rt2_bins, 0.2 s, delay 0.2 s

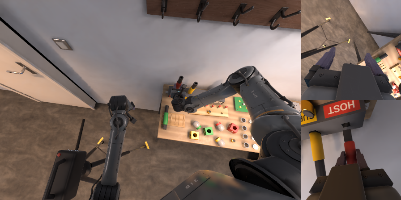R 464 -426 143, 64 -59 -50, 68 74 0, 34. L 462 -11 241, 12 0 -99, 0 -100 0, 94. Base. Camera 207 -29 967, 31 -19 -93, -53 -85 0

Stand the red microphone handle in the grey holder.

0 128 128 119 127 127 128 180 128 128 128 128 128 128 0 128 128 128
